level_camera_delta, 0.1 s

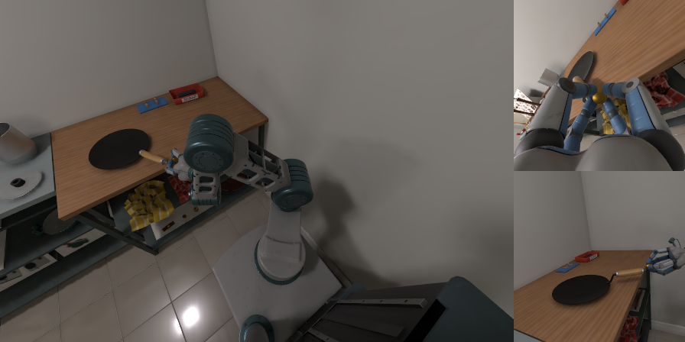R -346 598 493, -72 31 63, 18 95 -25, 19, tips 0 -18 156, 19 0 157, 0 19 156, -19 0 156. Base. Camera 661, 0 81 59, 100 0 0

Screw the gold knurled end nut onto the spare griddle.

R495503494532482487485t500512494i479500488m500479488r520500489 B500500500
